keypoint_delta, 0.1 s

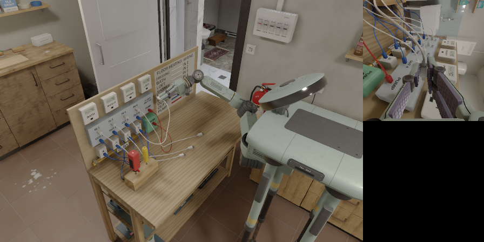R -98 803 1249, -82 30 -49, -22 -95 -22, 13. Base. Camera 1919, 1 62 79, 100 -1 0

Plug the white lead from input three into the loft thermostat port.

R476510527476433502489455515 B500500500
